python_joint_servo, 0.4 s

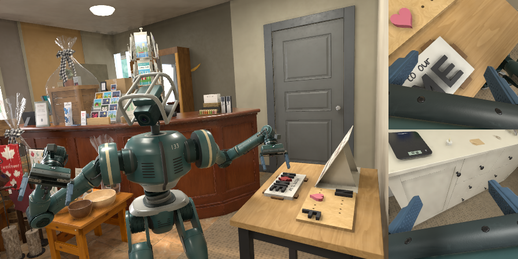R joints 1 57 52 144 -111 93 -1, 366 -392 295, 90 -2 -44, 17 -90 40, 110. L joints -57 31 100 105 -76 105 -57, 97 584 138, 60 -20 -77, -33 -94 -1, 110. Torso joints 309. Base. Camera 1184 -185 570, -94 30 -16, 32 94 -9
right.servo_j([0.015, 1.002, 0.912, 2.509, -1.944, 1.630, -0.012])
right.gripper.move(0.110)
left.servo_j([-0.989, 0.544, 1.746, 1.825, -1.319, 1.825, -1.002])
left.gripper.move(0.110)
torso.move(0.309)
base.move(0.000, 0.000, 0.000)

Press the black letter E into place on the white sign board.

left.servo_j([-0.988, 0.473, 1.870, 1.977, -1.360, 1.734, -0.649])
